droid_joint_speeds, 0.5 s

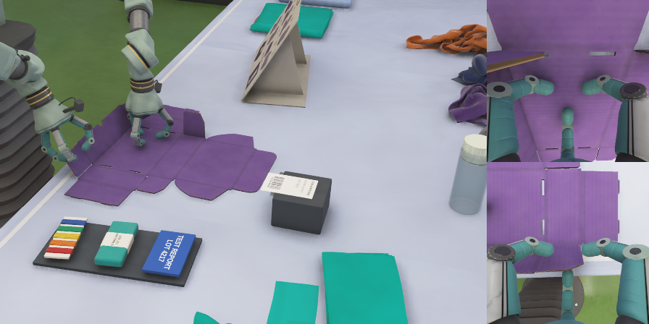R joints 98 31 -129 135 -164 87 36, 434 -154 844, 47 -2 -88, -48 -84 -24, 45, tips 0 -31 132, 26 15 132, -27 15 133. L joints 90 13 -117 82 -109 74 76, 533 51 801, 3 0 -100, 89 46 3, 45, tips 0 30 132, 27 -15 131, -26 -15 131. Torso joints 348. Base. Camera 1157 -1378 1656, -21 83 -51, 97 26 3

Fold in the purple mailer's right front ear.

[0.01, 0.00, 0.03, -0.07, 0.07, -0.05, -0.05, 0.68, 0.000, 0.000, 0.000, 0.000, 0.000, 0.000, 0.000, 0.000, 0.000, 0.00, 0.00, 0.00, 0.00, 0.00, 0.00, 0.00, 0.63, 0.000, 0.003, 0.000, 0.001, -0.003, 0.005, -0.005, -0.001, 0.003, 0.000, 0.000, 0.000, 0.000]
